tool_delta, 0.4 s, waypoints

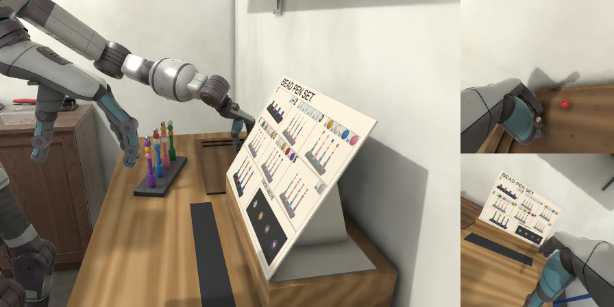R -226 193 499, 0 100 0, 100 0 -1, 119, tips 21 -14 152, 30 130 154, 6 130 155. L 44 453 1231, 0 100 0, -71 0 -70, 23, tips 22 -36 153, 34 -80 154, 9 -80 154. Base. Camera 482, 0 37 93, 100 1 0

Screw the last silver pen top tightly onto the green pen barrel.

R500500500t500500500i500500500 L500500500500500500491t500496500i500504500m500506500 B500500500
